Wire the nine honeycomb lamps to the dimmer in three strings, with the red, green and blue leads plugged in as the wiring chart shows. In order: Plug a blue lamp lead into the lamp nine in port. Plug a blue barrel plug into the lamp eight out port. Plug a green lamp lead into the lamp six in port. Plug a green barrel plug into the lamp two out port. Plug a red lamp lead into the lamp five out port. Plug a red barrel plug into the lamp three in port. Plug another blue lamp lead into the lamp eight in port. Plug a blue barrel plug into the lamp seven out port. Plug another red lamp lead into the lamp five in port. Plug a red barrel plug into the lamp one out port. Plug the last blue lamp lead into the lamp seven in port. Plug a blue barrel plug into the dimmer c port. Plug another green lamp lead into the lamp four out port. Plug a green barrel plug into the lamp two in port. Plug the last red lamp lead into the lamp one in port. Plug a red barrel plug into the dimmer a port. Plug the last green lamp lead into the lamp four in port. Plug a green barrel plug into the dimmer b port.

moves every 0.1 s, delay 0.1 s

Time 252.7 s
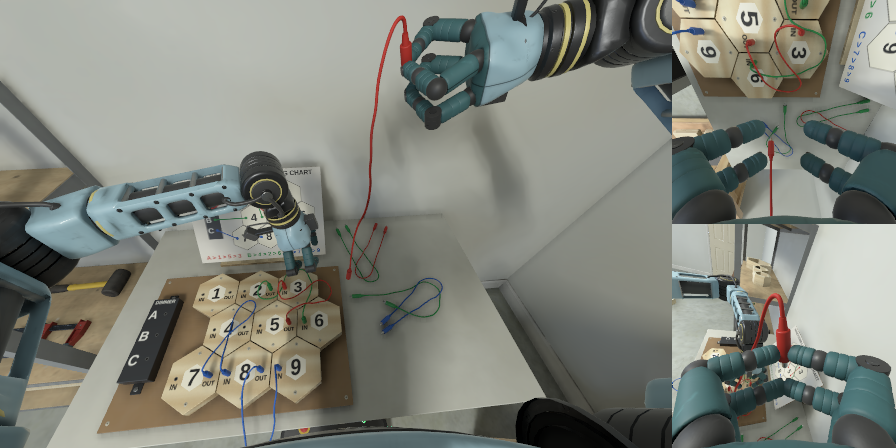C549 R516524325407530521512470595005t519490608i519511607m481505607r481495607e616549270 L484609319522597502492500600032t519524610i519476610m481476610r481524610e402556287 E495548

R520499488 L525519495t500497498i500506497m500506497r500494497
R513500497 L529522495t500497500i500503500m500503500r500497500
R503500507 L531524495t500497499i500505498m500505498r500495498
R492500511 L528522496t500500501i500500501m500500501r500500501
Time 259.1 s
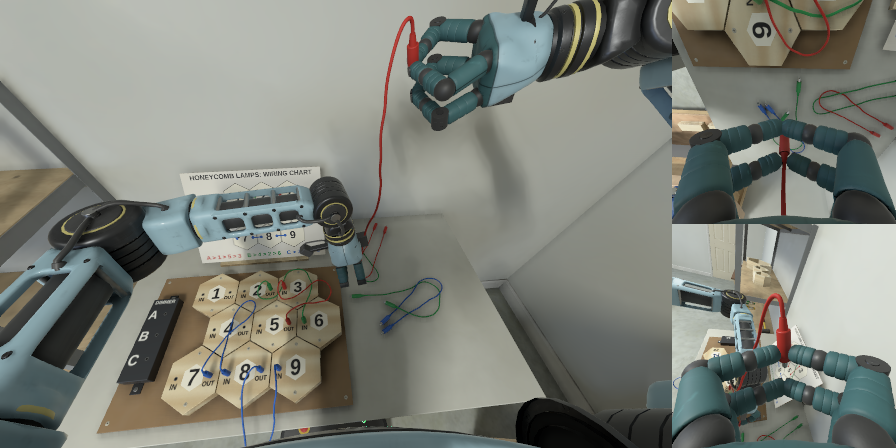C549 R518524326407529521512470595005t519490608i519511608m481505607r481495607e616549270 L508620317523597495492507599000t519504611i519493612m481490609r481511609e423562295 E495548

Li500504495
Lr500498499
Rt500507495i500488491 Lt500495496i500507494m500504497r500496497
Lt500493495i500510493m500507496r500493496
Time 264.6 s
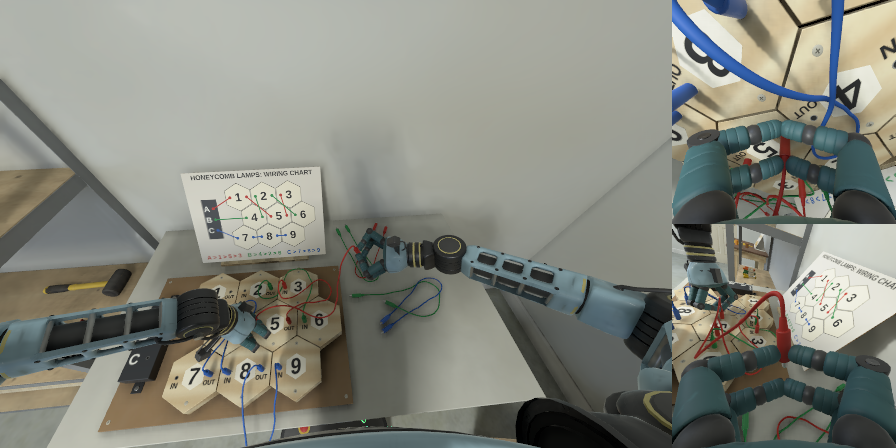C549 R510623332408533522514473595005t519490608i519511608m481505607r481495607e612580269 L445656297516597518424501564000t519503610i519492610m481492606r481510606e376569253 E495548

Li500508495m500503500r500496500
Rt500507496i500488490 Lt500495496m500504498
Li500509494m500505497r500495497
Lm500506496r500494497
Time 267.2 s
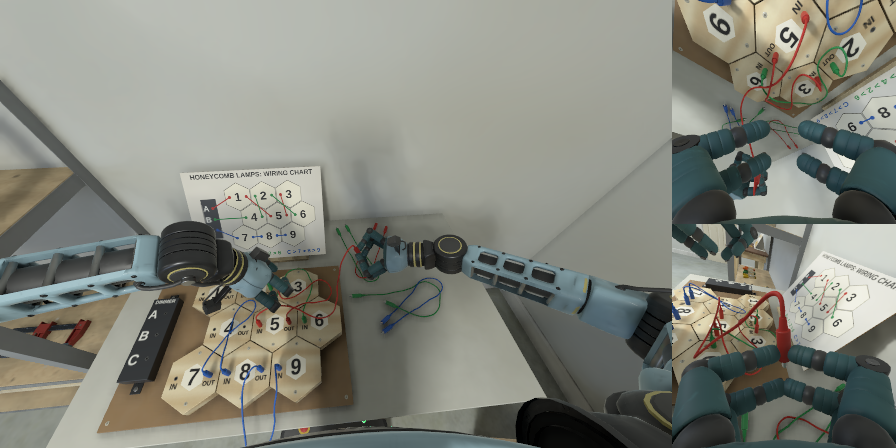C549 R510623331408533522514473595005t519490608i519511608m481505607r481495607e612579268 L468613309534590527433503574023t519520609i519480609m481480609r481520609e379558264 E495548

L564474528508506491500
L566481528509507491500e541502541
L561489524509506491500e539503534
L549497517508505492500
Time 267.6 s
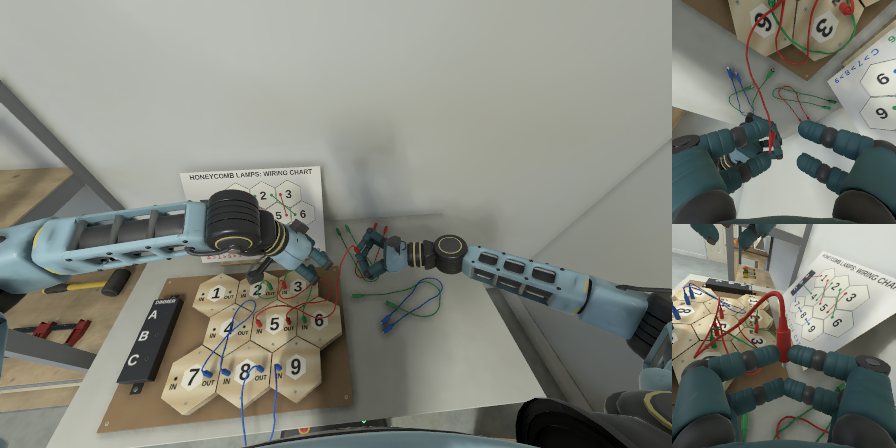C549 R510623331408533522514473595005t519490608i519511608m481505607r481495607e612579268 L492604320545583532439503580023t519520609i519480609m481480609r481520609e396558282 E495548

L533501509506504494500
hold
hold
hold
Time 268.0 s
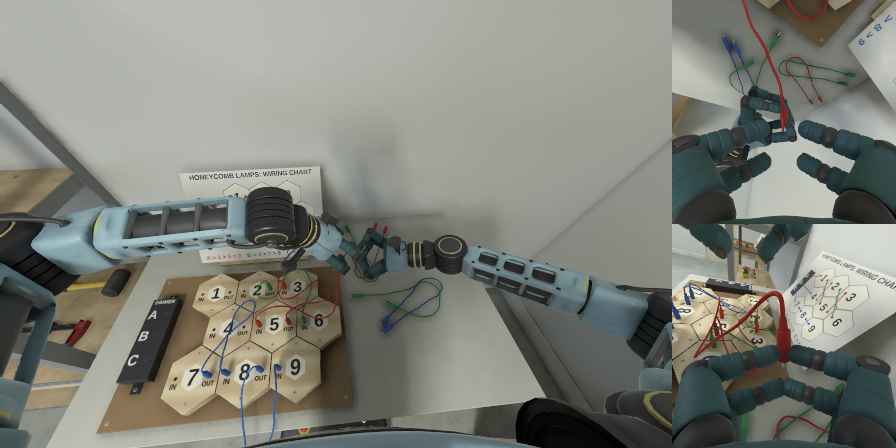C549 R510623331408533522514473595005t519490608i519511608m481505607r481495607e612579268 L503603323551579534443501582023t519520609i519480609m481480609r481520609e400560286 E495548

L500500499
hold
hold
hold
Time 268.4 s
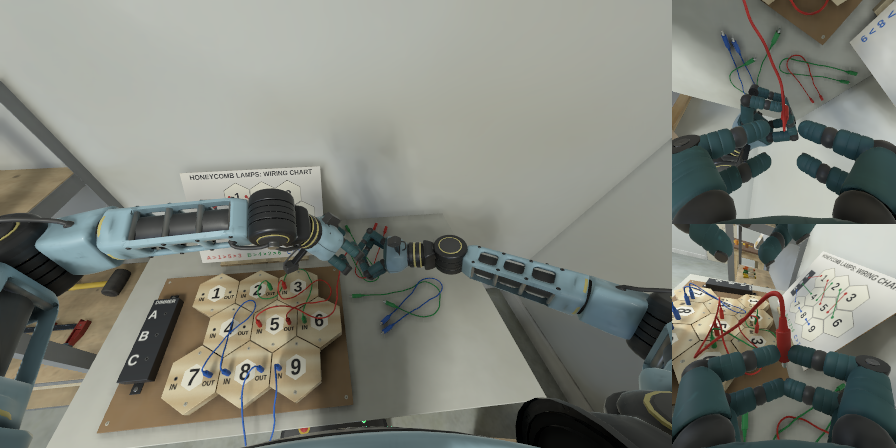C549 R510623331408533522514473595005t519490608i519511608m481505607r481495607e612579268 L503604324552578535443501582023t519520609i519480609m481480609r481520609e401560286 E495548

hold
hold
L498500499
hold
hold
Rt500507495i501488491
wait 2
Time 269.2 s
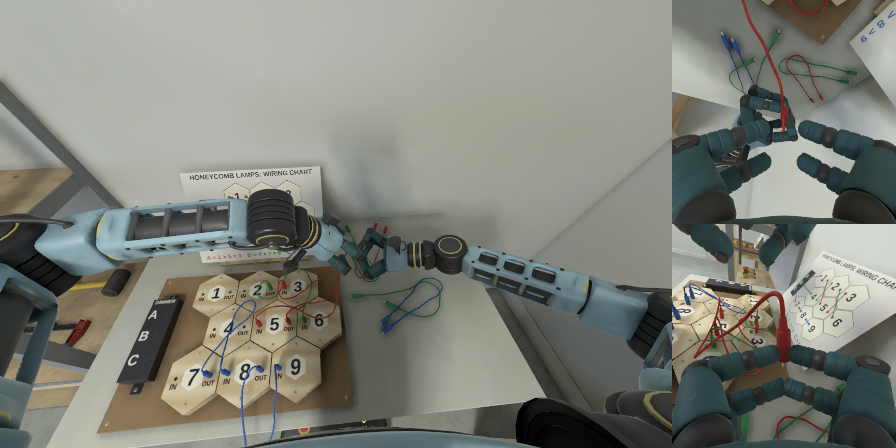C549 R510623331408533522514473595005t519490608i519511608m481505607r481495607e612579268 L503604324552578535443501582023t519520609i519480609m481480609r481520609e400560286 E495548

L502506500
L505514502
L508523504
L509527506
L509525505
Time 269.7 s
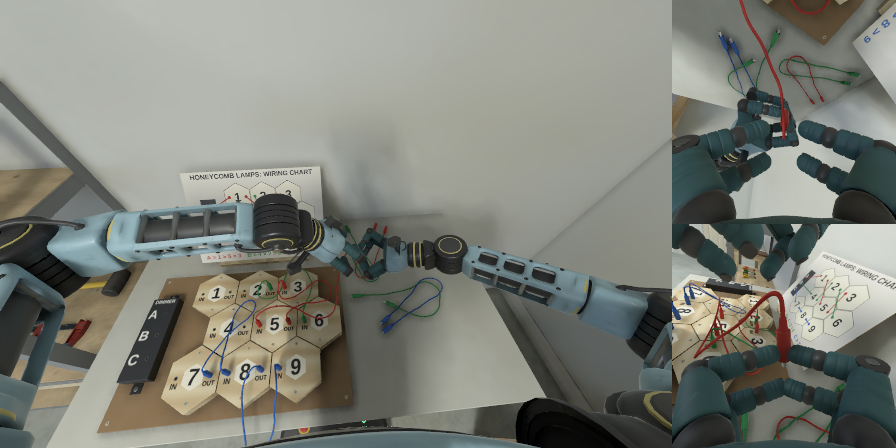C549 R510623331408533522514473595005t519490608i519511608m481505607r481495607e612579268 L505608325552578535443501582023t519520609i519480609m481480609r481520609e402562287 E495548

L507520504
L504512502
L502507500
hold
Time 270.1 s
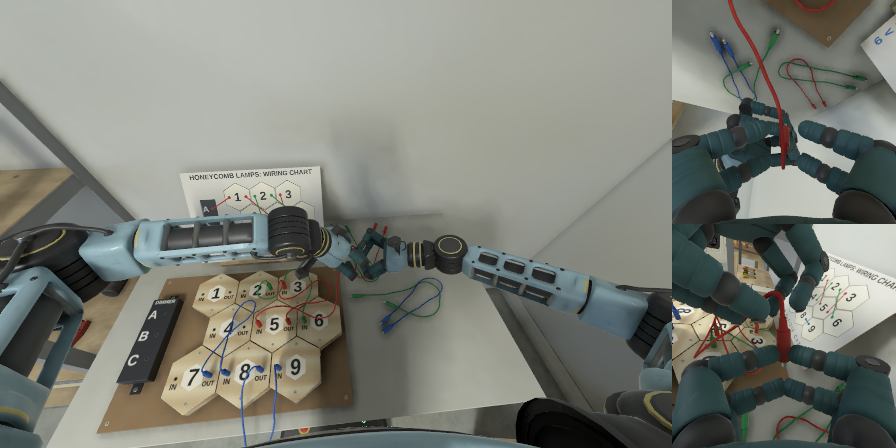C549 R510623331408533522514473595005t519490608i519511608m481505607r481495607e612579268 L507615326552578534443501582023t519520609i519480609m481480609r481520609e405566287 E495548

hold
hold
L500502500500500502500t500495500i500505500m500505500r500495500
L501504501500500504500
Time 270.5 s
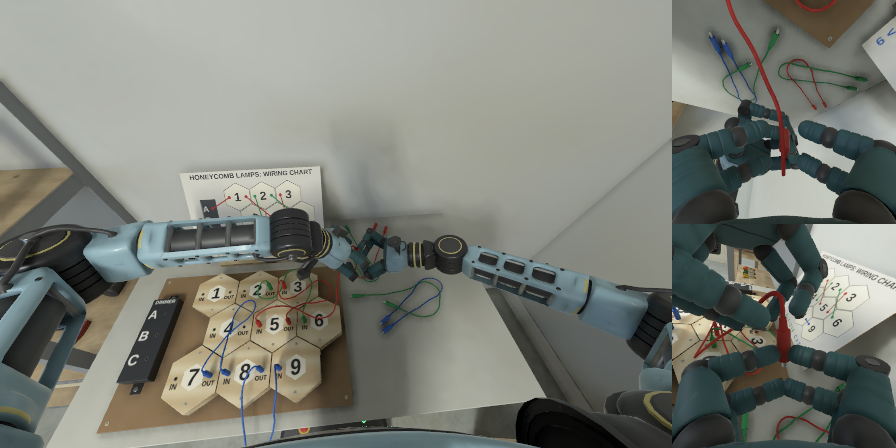C549 R510623331408533522514473595005t519490608i519511608m481505607r481495607e612579268 L508616327551579535443501582021t519519609i519481609m481481609r481519609e406567288 E495548

Lt500495500i500505500m500505500r500495500
Lt500495500i500505500m500505500r500495500
Lt500495500i500505500m500505500r500495500
Lt500495500i500505500m500505500r500495500
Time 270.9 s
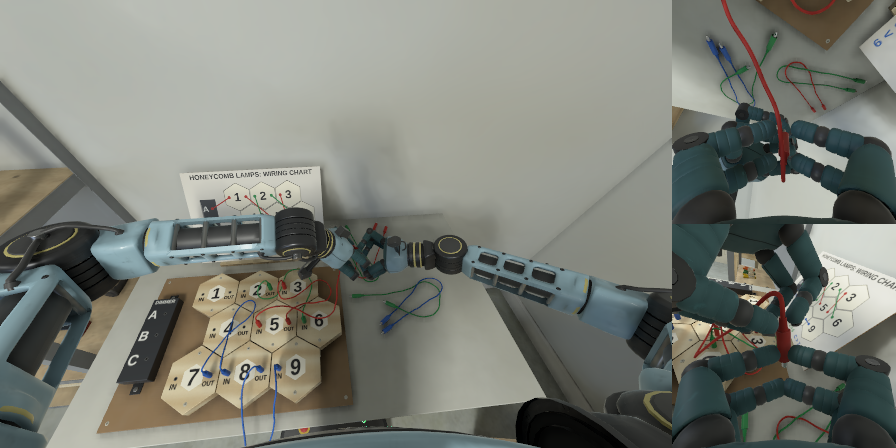C549 R510623331408533522514473595005t519490608i519511608m481505607r481495607e612579268 L508617327549580534443499582008t519512609i519487609m481487609r481513609e407566289 E495548

Lt500495500i500505500m500505500r500495500
Lt500495500i500505500m500505500r500495500
Lt500495500i500505500m500500499r500500501
Lt500499499i500502499m500502499r500498499
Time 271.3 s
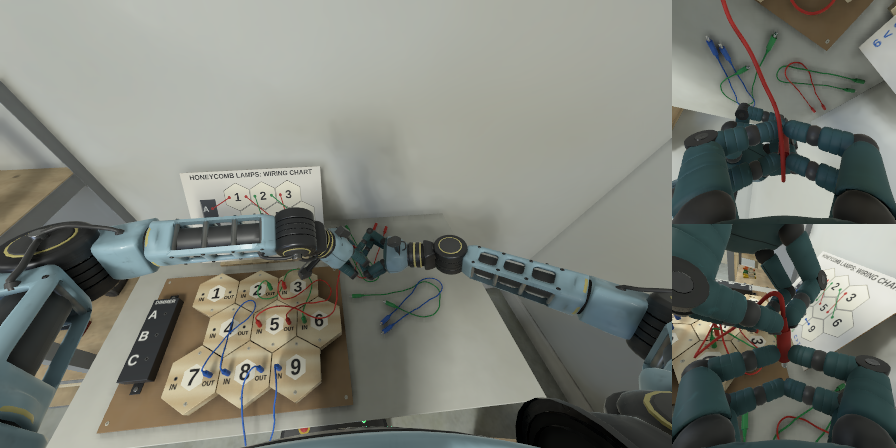C549 R510623331408533522514473595005t519490608i519511608m481505607r481495607e612579268 L508617327549580535443499582000t519506610i519492610m481490610r481510610e407566289 E495548

Lt500497498i500504497m500506497r500495497
Ri501489492 Lt500496496i500507495m500509495r500492495
Lt500495496i500507494m500509494r500491494
Li500507495
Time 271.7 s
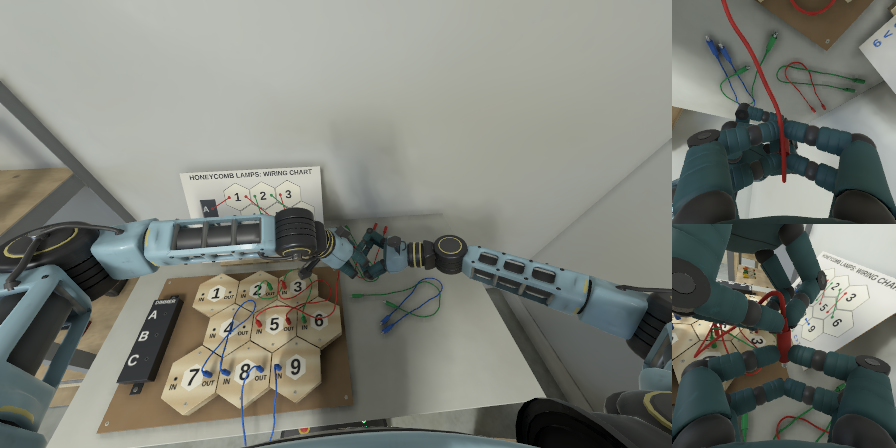C549 R510623331408533522514473595005t519490608i519511608m481505607r481495607e612579268 L508617327549580535443499582000t519505608i519494609m481492609r481509609e407566289 E495548

Lt500496497
hold
R499500499499498499500t500504497i500494496m500495496r500505496
R500500498498493498500t500499500i500500499m500500501r500501500
R500499498497492497500t500498500i500502500m500502500r500498500
R500499499498494498500t500496500i500504500m500504500r500496500
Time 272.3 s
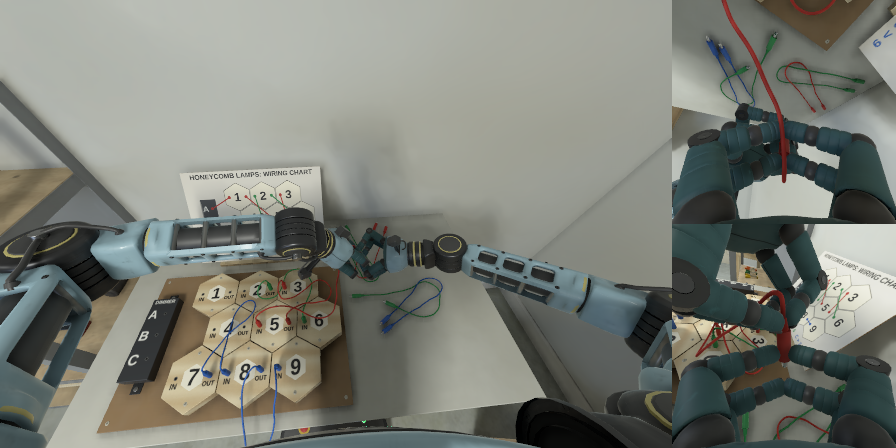C549 R510623331408533520511474596007t519489608i519512608m481506608r481494608e612579269 L508617327549580535443499582000t519505608i519494608m481492609r481509609e407566289 E495548

Rt500491500i500509500m500512500r500488500
Ri500510500r500488500
Rt500496501i500505501m500509501r500491501
Ri500501501r500495501
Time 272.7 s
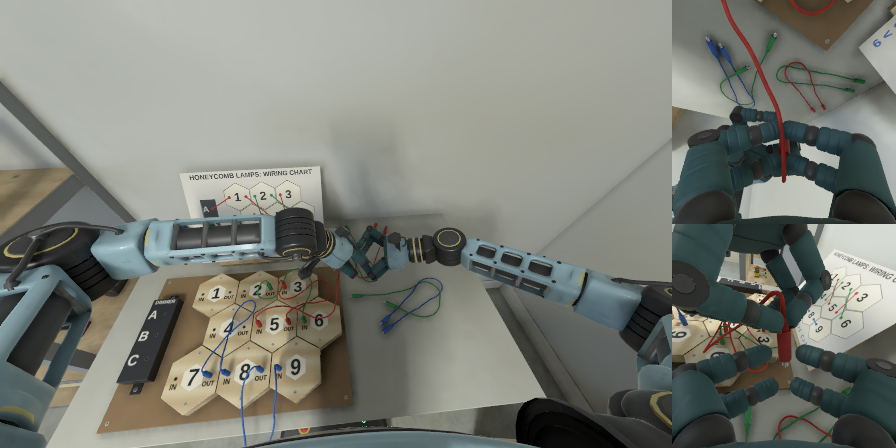C549 R510623331407535514506476597025t519480609i519521608m481517608r481483608e611579270 L508617327549580535443499582000t519505608i519494608m481492609r481509609e407566289 E495548

hold
Ri500499500
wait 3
R499500498
R498500498
hold
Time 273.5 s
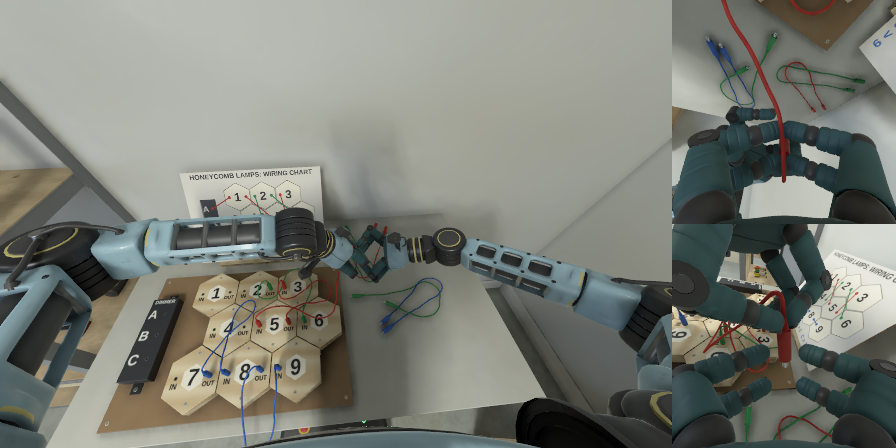C549 R510623331407535514506476597024t519480609i519521609m481520609r481480609e611579270 L508617327549580535443499582000t519505608i519494608m481492609r481509609e407566289 E495548

hold
hold
R505497498 L489498498498498502500
R514493497 L477497497496497504500e487490495
R527489495 L456495495494496505500e473487486
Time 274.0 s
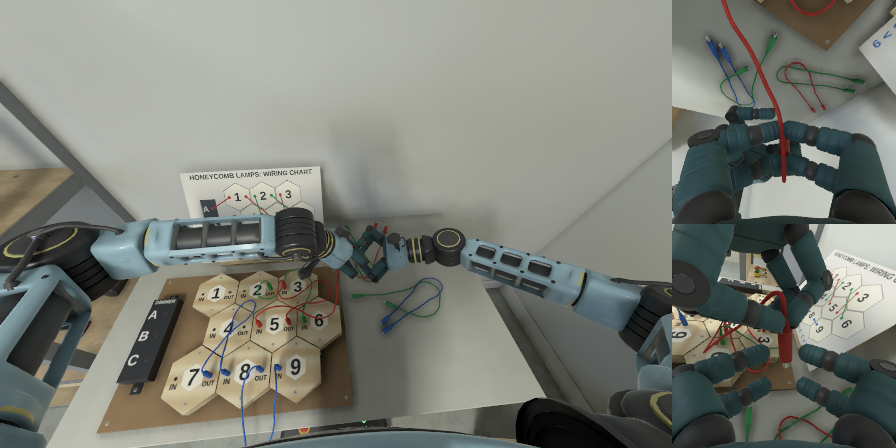C549 R510623331407535514506476597024t519480609i519520609m481520609r481480609e611578270 L507617327548581534443499582000t519505608i519494608m481492609r481509609e407566288 E495548

R535487491498501499500 L440495493493495506500e462486477
R530494482486506496500 L427497493493495507500e455488468
R520505473473511492500 L422499492493495507500e454488462
R511513469465516489500 L421502492493495507500e456490458
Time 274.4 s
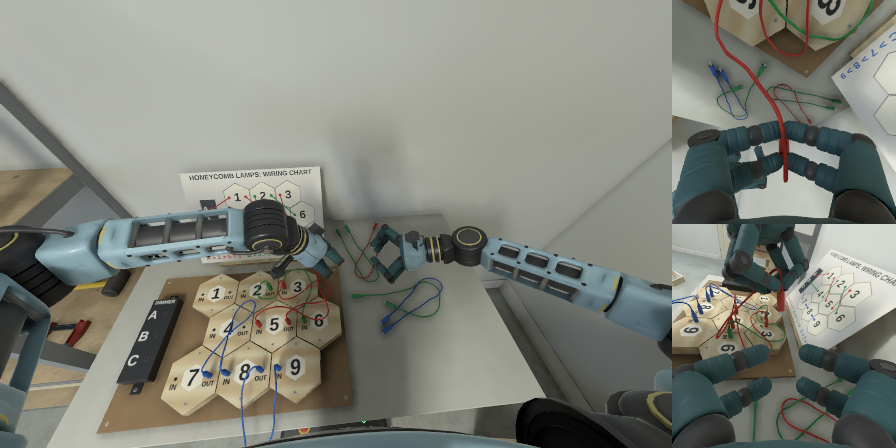C549 R521621327409539515509484598024t519480609i519520609m481520609r481480609e617571263 L486616325540586531438501578000t519505608i519494608m481492609r481509609e391561279 E495548

R508516469463518488500 L421504492493495506500e460491455
R506515472465520488500 L421508493494495506500
R506515474466520488500 L422510492494495506500
R505515476468522488500 L422514492494495506500
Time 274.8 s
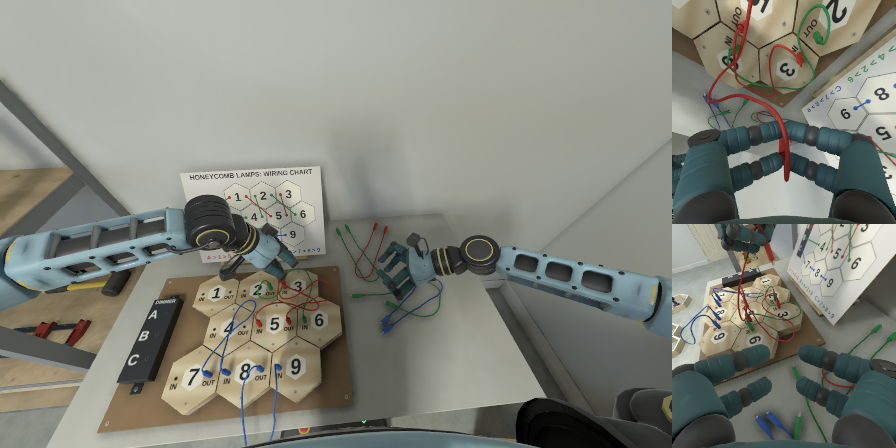C549 R524626317418556513530522593024t519480609i519520609m481520609r481480609e620565260 L460617324533591527433502574000t519505608i519494608m481492609r481509609e379559263 E495548

R504515477470523488500 L423518492494495507500
R504514478471524488500 L425525493494495507500
R504515480472526488500 L429532493494495508500
R505516480472528487500 L437543494494494508500
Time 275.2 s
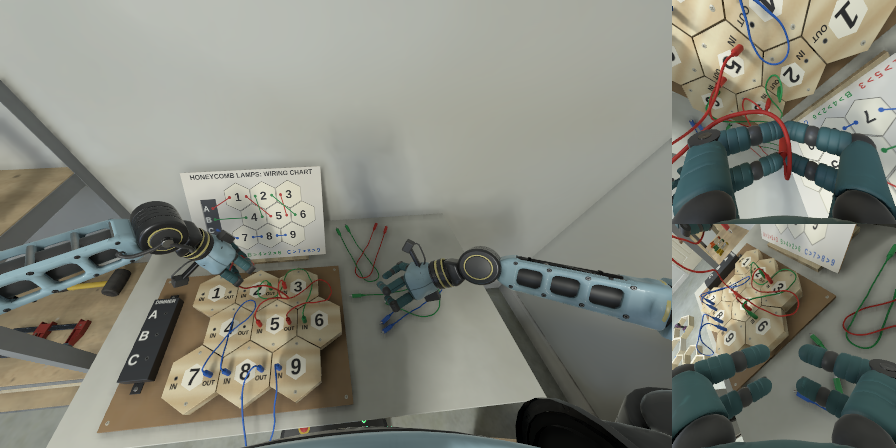C549 R526631310428569511552543573024t519480609i519520609m481520609r481480609e621564260 L438623322526594523430502571000t519505608i519494608m481492609r481509609e374559252 E495548

R504516482473531486500 L447550494494494508500
R504517482473533485500 L464548495495495507500e502506504
R503518483474536485500 L480539497496496506500
R503518484476537484500 L491524498
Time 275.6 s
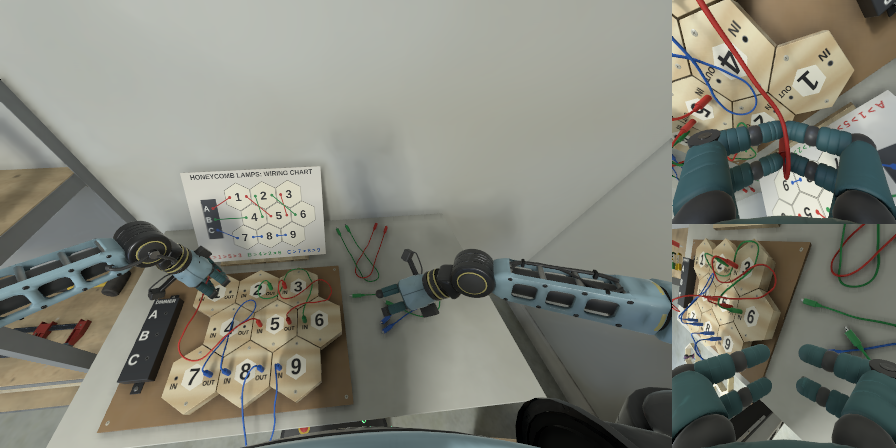C549 R527637304443582508579551535024t519480609i519520609m481520609r481480609e620565262 L419638320517597517425501566000t519505608i519494608m481492609r481509609e373561248 E495548

R502517486479537485500
R501512490485529488500e490517512
R499508493490520491500e492525503 L501500499
R498505495494513494500e492539489
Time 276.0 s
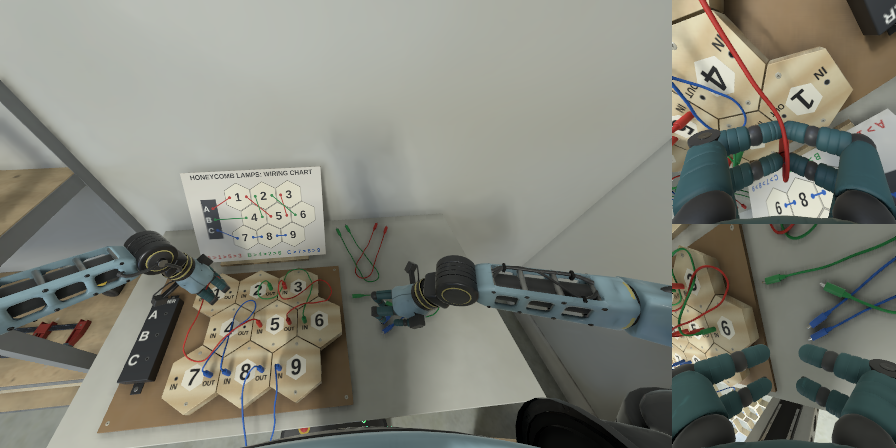C549 R529643299461592505591539489024t519480609i519520609m481520609r481480609e617569267 L417645320514598516424500565000t519505608i519494608m481492609r481509609e373562250 E495548

R499505496495511495500e488557474
R502506496495514494500e479571461
R503509496493520492500e459588447
R505513495491528488500e431597435
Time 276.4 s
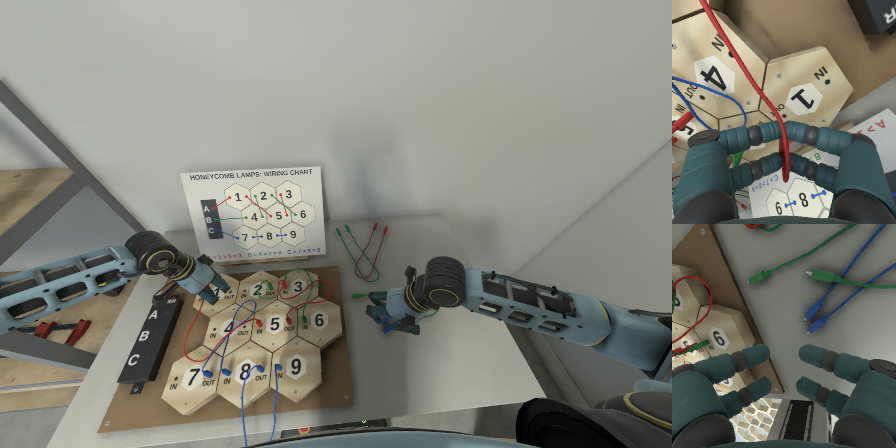C549 R528645298469595504590531471024t519480609i519520609m481520609r481480609e610593257 L417644320513598516424500565000t519505608i519494608m481492609r481509609e373562250 E495548

R505518494490537485500e404592431
R505521493489543482500e384574434
R503520492490543481500e387548448
R500515492493535484500e407525465
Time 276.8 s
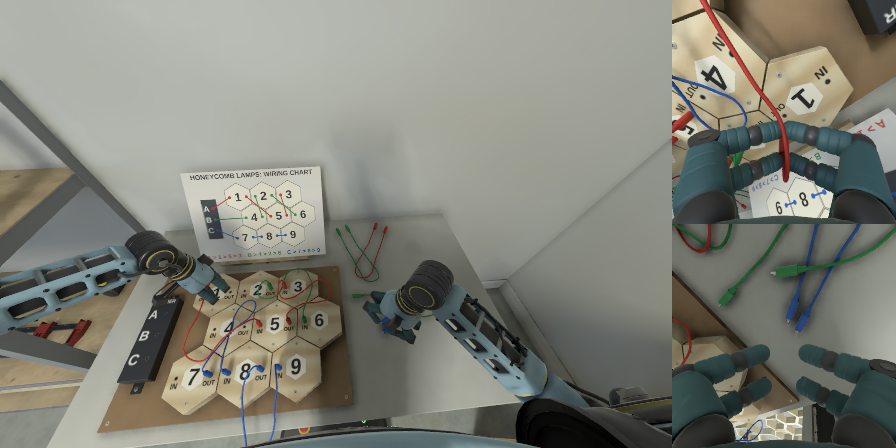C549 R529651298485599502574513434024t519480609i519520609m481520609r481480609e577619235 L417644320513598516424500565000t519505608i519494608m481492609r481509609e374562250 E495548

R499509495496524488500e437510480
R499504498e466503491
hold
R499500500
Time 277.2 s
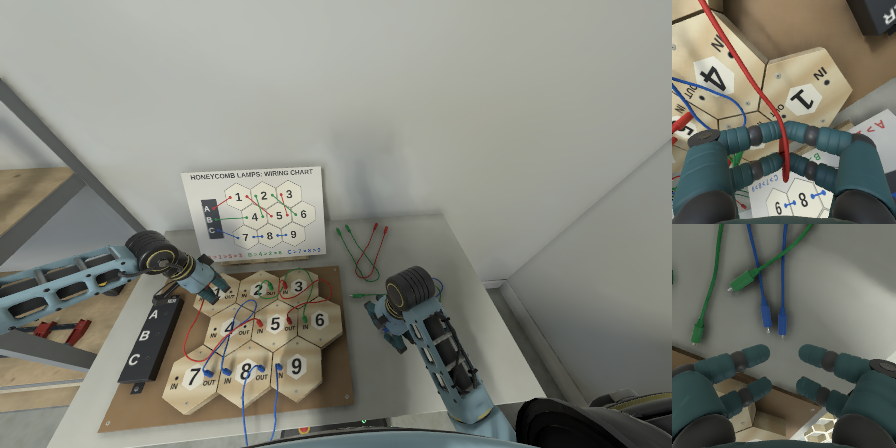C549 R530654296497600499554500416024t519480609i519520609m481520609r481480609e562622230 L417645320514598516424500565000t519505608i519494608m481492609r481509609e374562250 E495548

hold
hold
hold
R501500500500500500500
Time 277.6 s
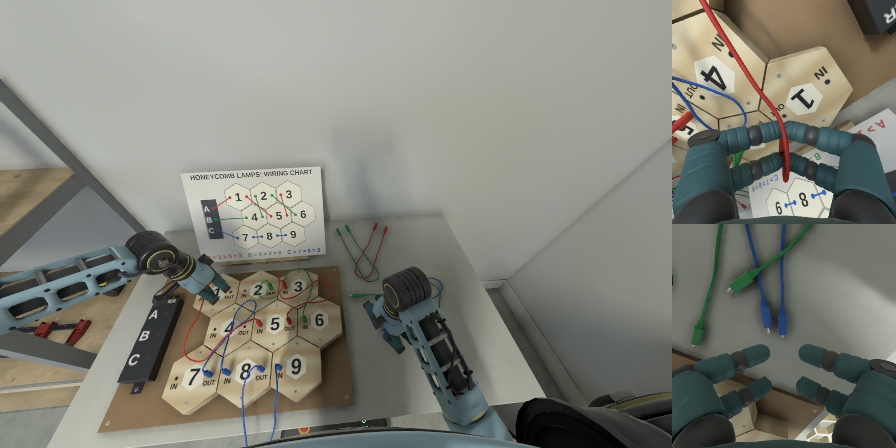C549 R530654296498600499554500416024t519480609i519520609m481520609r481480609e561622230 L417645320513598516424500565000t519505608i519494608m481492609r481509609e374562250 E495548

hold
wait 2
L502499500
hold
hold
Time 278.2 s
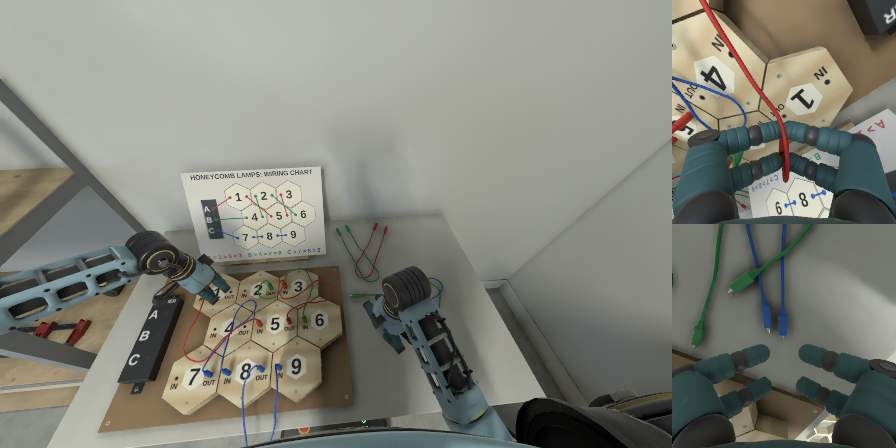C549 R530654296498600499554500416024t519480609i519520609m481520609r481480609e561622230 L417645320514598516424500565000t519505608i519494608m481492609r481509609e374562251 E495548

L502499499
hold
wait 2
R501508497e495500493 L501506499500500501500
R502518494e490499485 L501513500
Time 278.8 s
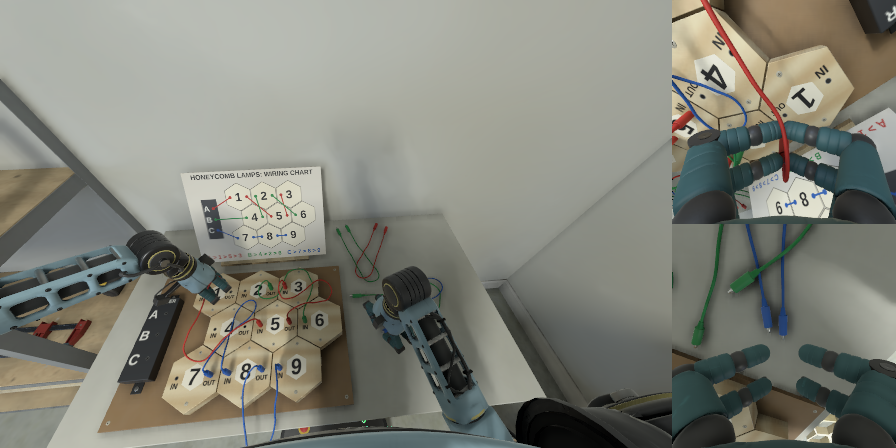C549 R530654296498600499554500416024t519480609i519520609m481520609r481480609e561622230 L418645320513598516424500565000t519505608i519494608m481492609r481509609e374562251 E495548

R503529492e483497477 L501516500
R503536492501501500500e480495476 L501516499
R502533494e481495481 L501512499
R502526496e485496487 L501509499
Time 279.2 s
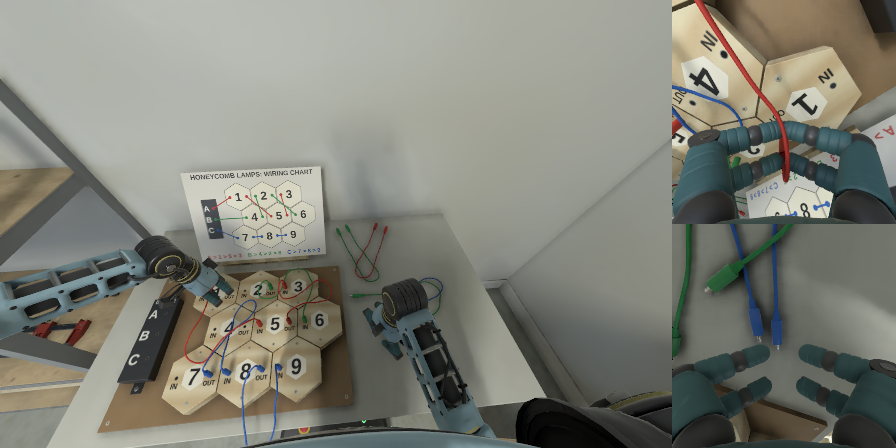C549 R530665294498600499553500415024t519480609i519520609m481520609r481480609e555621222 L418650320513598516424500565000t519505608i519494608m481492609r481509609e375564253 E495548

R503518495e489497490 L501506499
R505513493e491496489 L501506499
R507509490e490495486 L501506499
R509507487e487493484 L501506499
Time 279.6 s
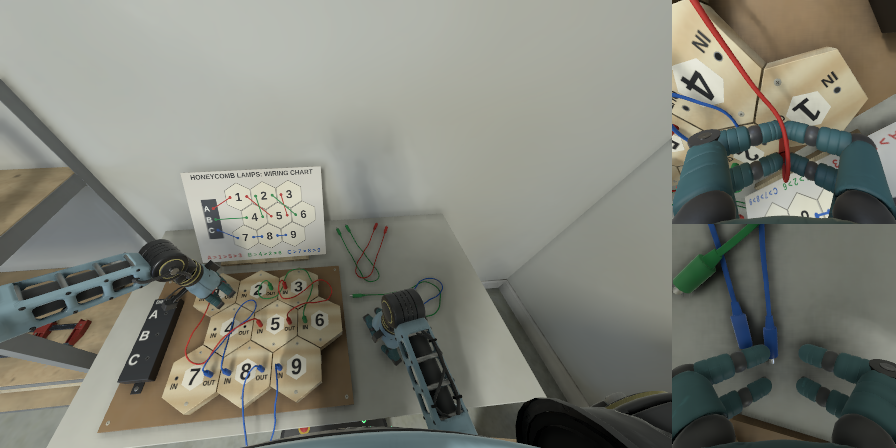C549 R531670293498600500553501415024t519480609i519520609m481520609r481480609e552620220 L418653320513598515424500564000t519505608i519494608m481492609r481509609e375564253 E495548

R507506490t500499501e486495488 L502507499
R503504496e486497495 L502509499
Re490499500 L501512499t500498499i500504498m500506497r500495497
L500513500i500503498m500505497r500495498
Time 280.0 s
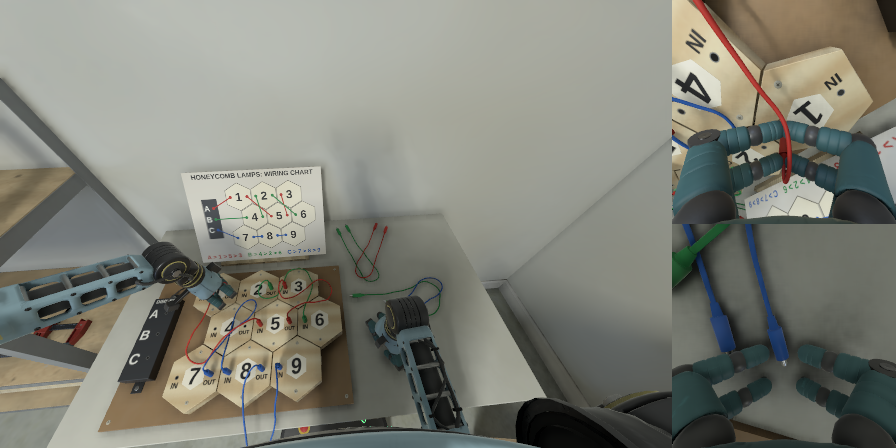C549 R532671291498600500553501415024t519480609i519520608m481520609r481480609e548618216 L418654321513598516424499565000t519505608i519494608m481492609r481509608e375565254 E495548

Ri500501501 L500512500
Lm500505498
R500501501499500500500m500501501 L501506499
Ri500501502 L501501499499500501500
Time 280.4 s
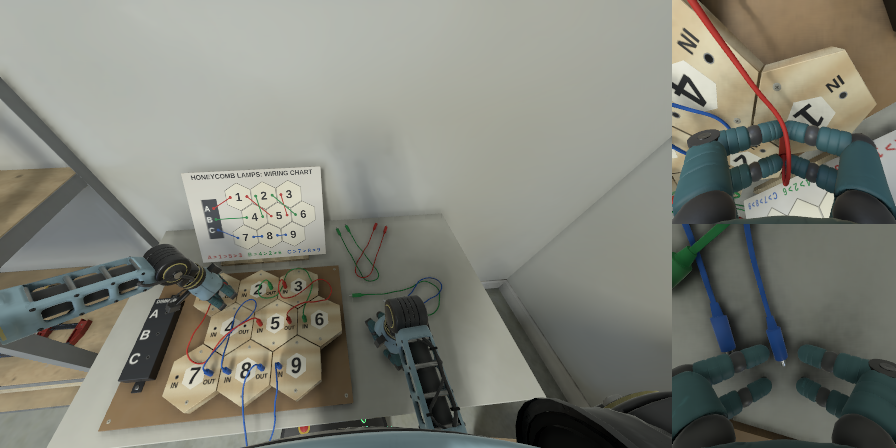C549 R532671291498600500553501415024t519480609i519520608m481520609r481480609e546618217 L417656321513598517424499564000t519505609i519493609m481491607r481509607e375566255 E495548

Rt500500501 L501498499
L501495499
L501495500
Rt500499501 Li500504497m500506497r500494497
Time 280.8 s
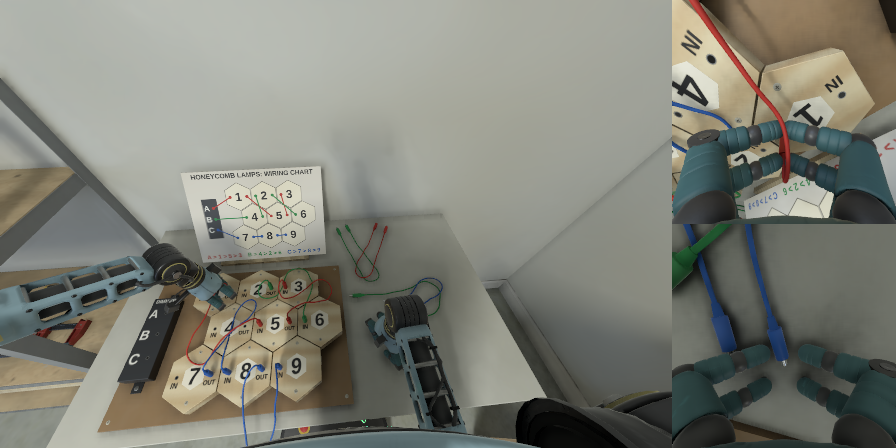C549 R532671291499600499553500415023t519481609i519520609m481520609r481480609e546618216 L418655320513598516424499564000t519505609i519493609m481491609r481509609e376565254 E495548

Lt500497498i500505497m500507496
Rt500498501 Li500506496m500508495r500493495
Lt500496497i500506495m500508494r500492494
Li500507495m500509493
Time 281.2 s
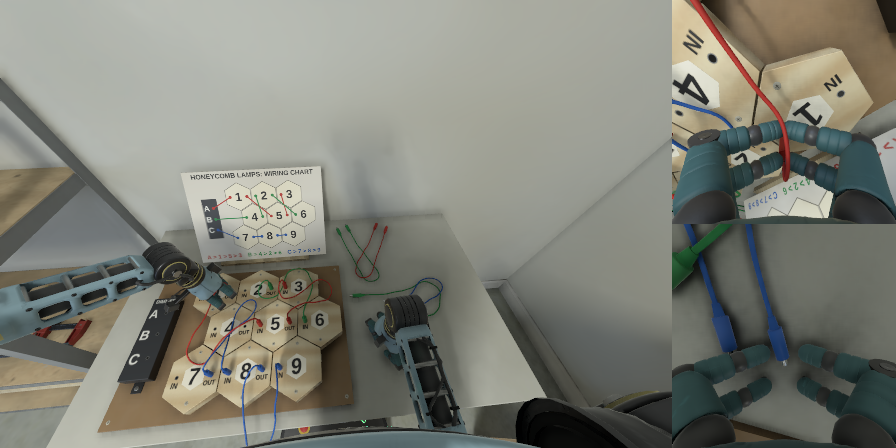C549 R532671291499600499553500415024t519480609i519520609m481520609r481480609e546618216 L418655320512598516424499565000t519505609i519494609m481492610r481509610e376565254 E495548

R501503499500495500500
R502504499500487501500
R503504500500482501500t500504500i500495500m500495500r500505500
R504505500500482501500t500505500
R503505500500486501500m500495500r500505500
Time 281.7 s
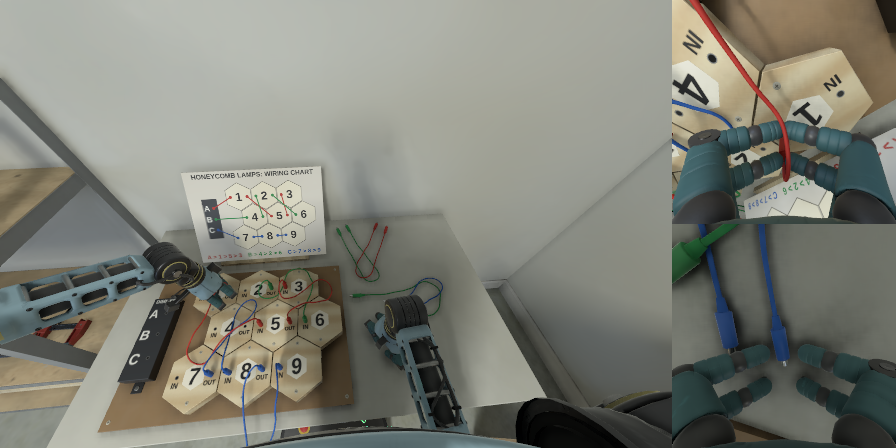C549 R533671291499600499562500421022t519481609i519519609m481519609r481481609e549618216 L418655321512598516424499565000t519505608i519494609m481492610r481509610e376565254 E495548

Rt500504501i500496501m500496501r500505501
Rt500504501i500496501m500496501r500504501
Rt500504501i500496501m500496501r500504501
Rt500502501i500501501m500496501r500504501
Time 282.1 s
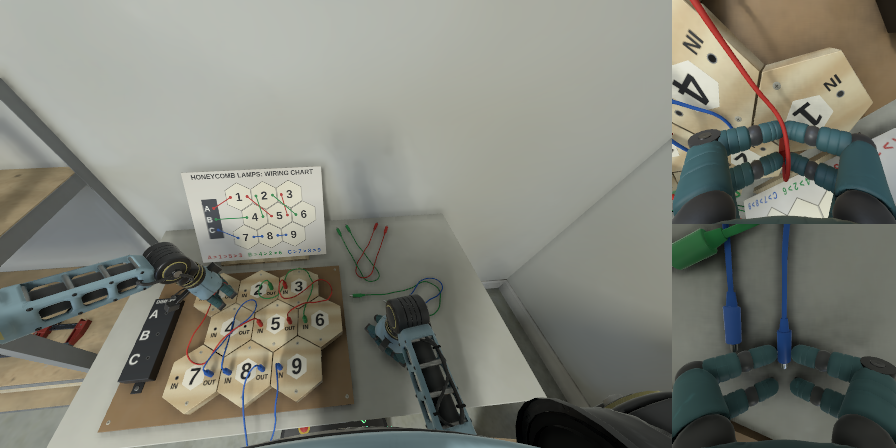C549 R533671291499600500571501429009t519488608i519513608m481512608r481488608e551619217 L418655321512598516424499565000t519505608i519494609m481492610r481509610e376565254 E495548

Rt500498501m500496501r500504501
Rm500496501r500504501
Rm500496501r500504501
Rt500500501i500500501m500501500r500499500
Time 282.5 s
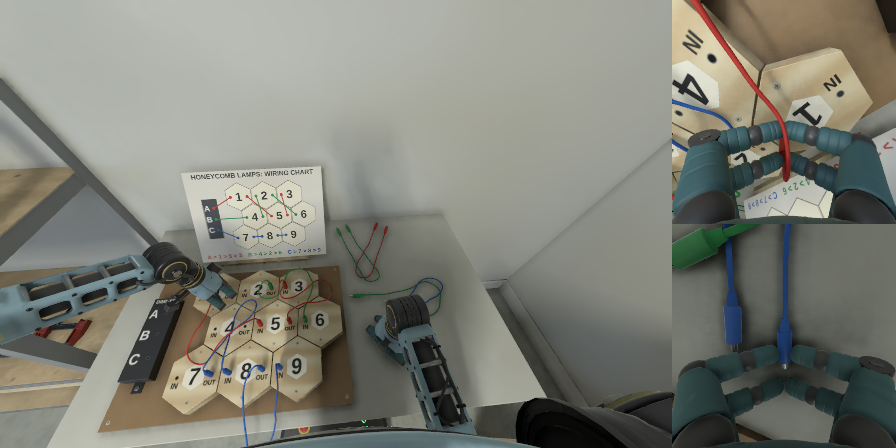C549 R533671291498600500571501430009t518488608i519513607m481507608r481493608e551619217 L418655321512598516424499564000t519505608i519494609m481492610r481509610e376565254 E495548

Rt500502500i500497500m500499499r500501499
Rt500504499i500495498m500496497r500504497
Rt500504498i500494497m500495496r500505496
Rm500495497r500505497
Rt500503499
Rt500504499i500494497m500494496r500506496
R502500499t500506497i500490494m500491493r500509493 L501499499t500500499i500502498m500504496r500496496
R502496499i500489494m500490493r500510493 Lt500509500i500493500m500495498r500505498
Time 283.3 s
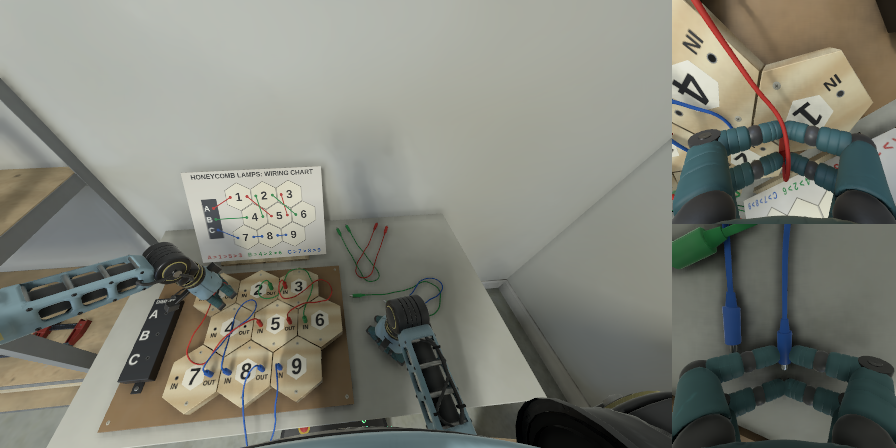C549 R533671291499600500571501430006t518490607i519512606m481506607r481495607e551619217 L418655320512598516424499565000t519505609i519494609m481492610r481509610e376565254 E495548

R502489499t500507497 Lt500513500i500487500m500489499r500510499
R501481499t500507496 Lt500512501i500487501m500489500r500511500
R500469499e500501505 L501499499m500492500
R500458500500498501500t500508495i500488492m500490492r500510492 L501498499r500503500
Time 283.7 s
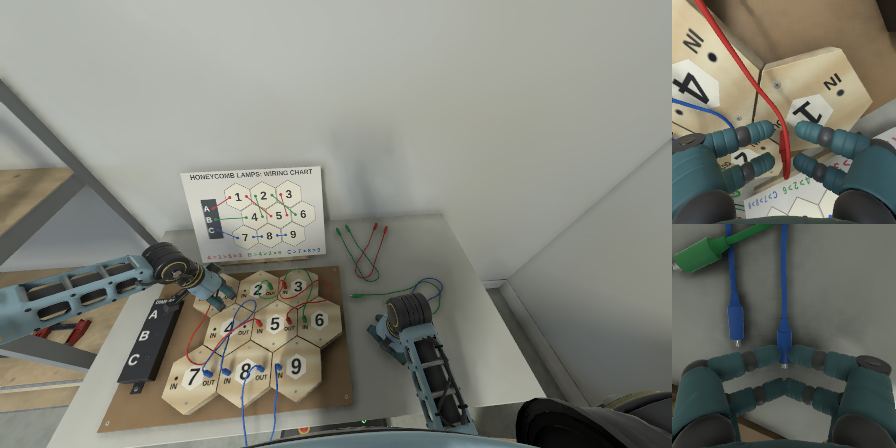C549 R533667291498600499571501429005t519490608i519511608m481505607r481495607e551619216 L418654320512598516424499564020t519518609i519482609m481482609r481518609e375565254 E495548

R503448501502487506500 L501494499
R506442503504475512500e519505514 L501487499
R509442505507468516500e557505526 L501475499
R512443508508467516500e579501537 L504461499500502500500
